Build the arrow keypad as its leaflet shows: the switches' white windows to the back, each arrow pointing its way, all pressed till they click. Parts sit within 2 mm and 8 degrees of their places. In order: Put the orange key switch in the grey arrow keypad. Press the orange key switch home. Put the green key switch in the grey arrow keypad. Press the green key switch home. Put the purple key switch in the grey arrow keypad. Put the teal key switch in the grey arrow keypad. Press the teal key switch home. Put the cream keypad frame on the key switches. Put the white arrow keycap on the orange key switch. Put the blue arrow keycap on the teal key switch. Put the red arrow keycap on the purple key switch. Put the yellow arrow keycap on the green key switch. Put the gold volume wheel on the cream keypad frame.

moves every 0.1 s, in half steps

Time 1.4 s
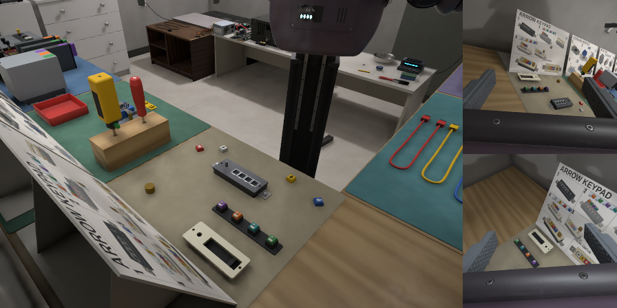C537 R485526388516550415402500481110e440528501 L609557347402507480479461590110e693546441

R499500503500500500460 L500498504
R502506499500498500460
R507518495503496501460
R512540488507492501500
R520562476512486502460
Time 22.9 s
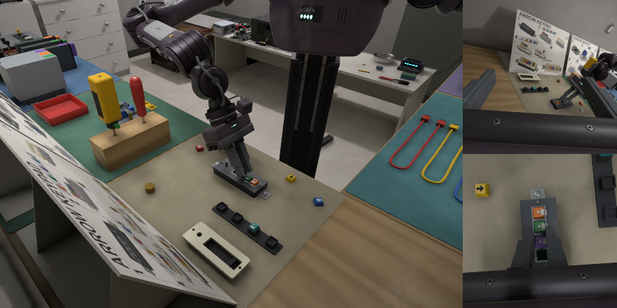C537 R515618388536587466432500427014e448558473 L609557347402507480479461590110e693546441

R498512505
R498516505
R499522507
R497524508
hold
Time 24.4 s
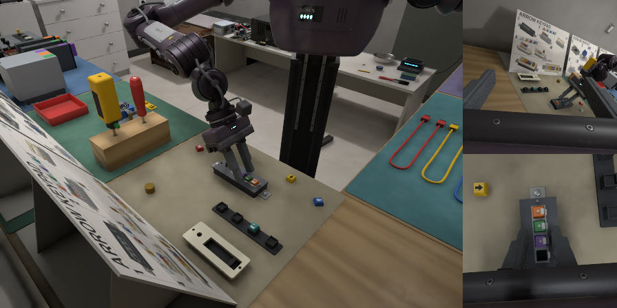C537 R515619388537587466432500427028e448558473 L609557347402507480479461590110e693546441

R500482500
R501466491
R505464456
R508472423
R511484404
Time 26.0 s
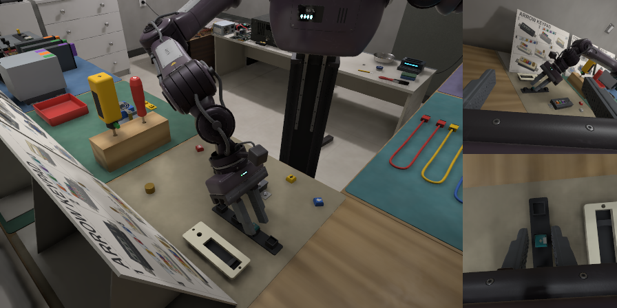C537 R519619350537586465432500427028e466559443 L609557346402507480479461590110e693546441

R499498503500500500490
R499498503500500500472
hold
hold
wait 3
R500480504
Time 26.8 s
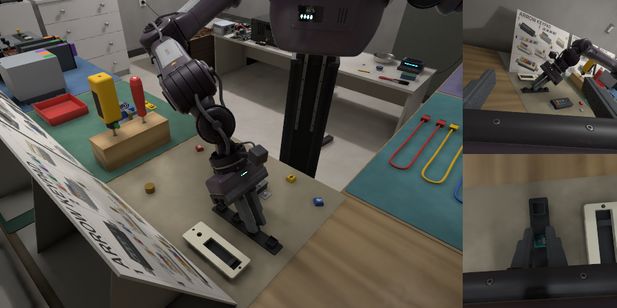C537 R519619350537586465432500427014e466559443 L609557346402507480479461590110e693546441

R497464512
R491462545501500497500
R484470579504500494500
R481482597506500493500e456508565
R479494603507500495500e459510572
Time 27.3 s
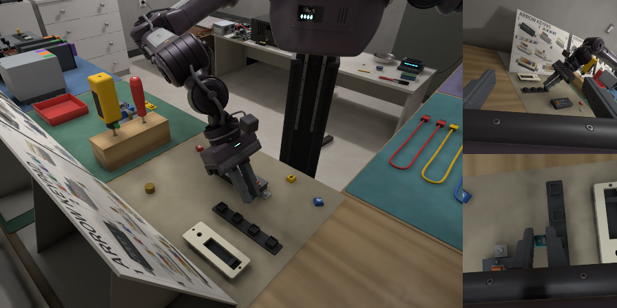C537 R516611364539586467431503427014e457558453 L609557347402507481479461590110e693546441

R481500604506500493500
R483504601508498492500
R483510592507498495500
R487516575505500496500
R491520545
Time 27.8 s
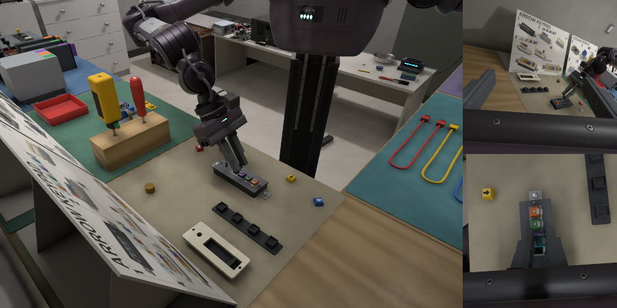C537 R512613389543585471432510428014e447557474 L609557347402507480479461590110e693546441

R495520518501500497500
R498512505
R499504503
hold
hold
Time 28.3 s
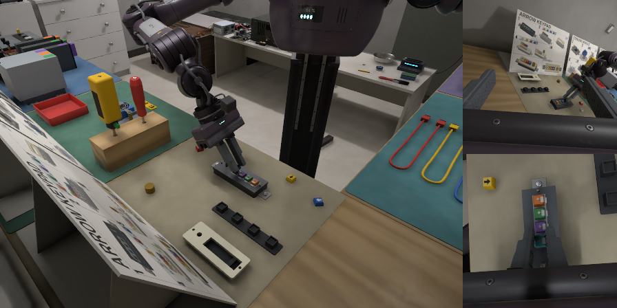C537 R511616391544585472432511428014e446557477 L609557347402507480479461590110e693546441

R501504502
R501508502
R499510503
R499510503
R499508503
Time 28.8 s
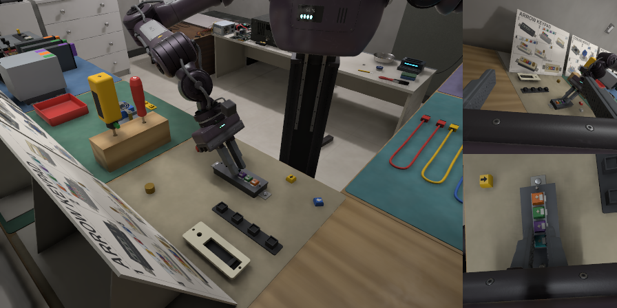C537 R511618391544585472432511428014e447558477 L609557347402507480479461590110e693546441

R500506504
hold
R501502502501500502510
R501502502503500501507
hold
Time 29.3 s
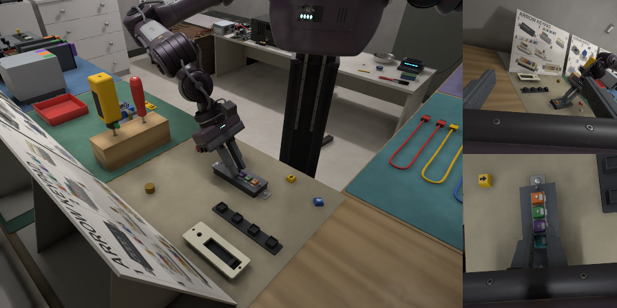C537 R511619391544585472432512428015e447558476 L609557347402507480479461590110e693546441

hold
hold
hold
R498498501498500501500
R499490503489500509500
R500482504483500516500
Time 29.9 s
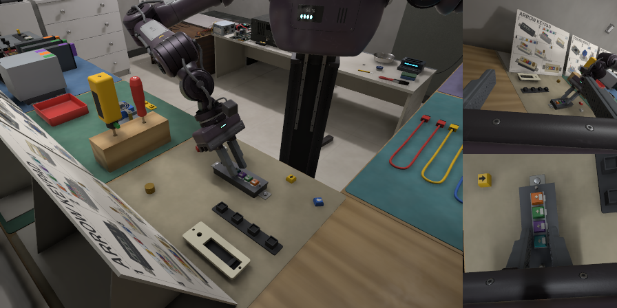C537 R511618391541586469432507427021e446558477 L609557346402507480479461590110e693546441

R498484505488500512500
hold
hold
R500500500500500500487
hold
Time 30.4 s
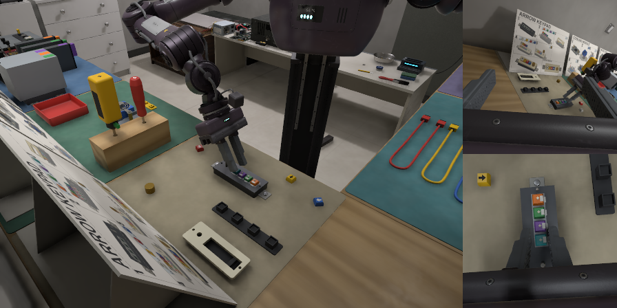C537 R511616392537586465431500427021e446557479 L609557347402507480479461590110e693546441

hold
hold
hold
hold
R499500503
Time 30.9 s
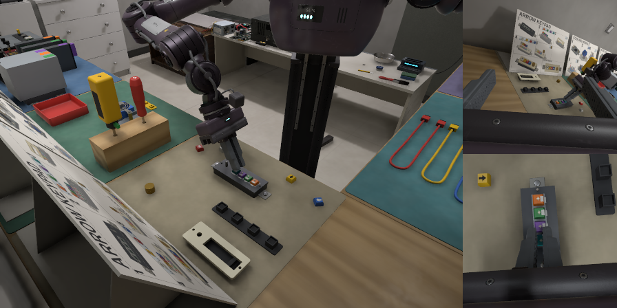C537 R511616392537586465432500427007e446557479 L609557347402507480479461590110e693546441

R499506503
R497514503
R498518505
R499522507
R499524507
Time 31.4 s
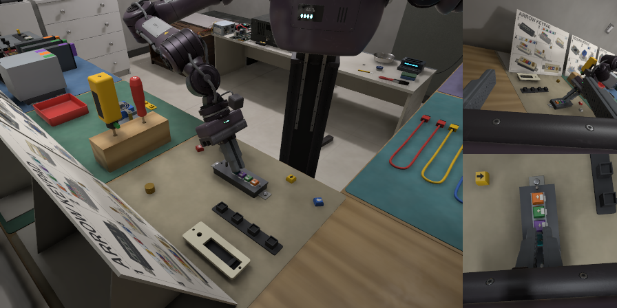C537 R511618392537585463431499427007e446557480 L609557347402507480479461590110e693546441

hold
hold
R500506504
R499492503504500500540
R498476496502500499540
